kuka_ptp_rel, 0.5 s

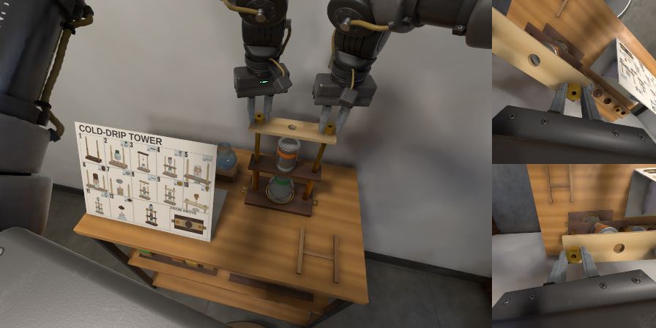R joints 116 -9 -119 61 -73 38 142, 594 -1 328, 0 0 -100, -31 95 0, 25. L joints 126 12 -132 92 -56 35 -161, 569 166 328, 0 0 -100, -54 84 0, 25. Torso joints 780. Base. Head 21 49. Camera 123 29 692, 61 23 -76, 36 -93 0

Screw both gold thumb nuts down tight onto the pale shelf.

R: PTP_REL {A1 -0.11, A2 -0.20, A3 -0.12, A4 -0.43, A5 -0.01, A6 0.10, A7 0.09}
R: GRIP(38.2)
L: PTP_REL {A1 -0.14, A2 0.02, A3 -0.11, A4 -0.32, A5 -0.01, A6 0.20, A7 -0.07}
L: GRIP(38.2)
